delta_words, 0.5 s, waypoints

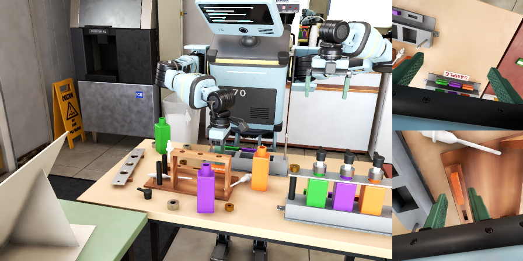R 82 498 1090, 0 100 1, -32 1 -95, 37. L 443 285 1150, 0 100 1, 97 0 -24, 110. Base. Camera 576, 0 34 94, 100 0 0

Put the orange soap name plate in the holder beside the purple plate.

R down 26 tipnear 1 L right 0 tipaway 0
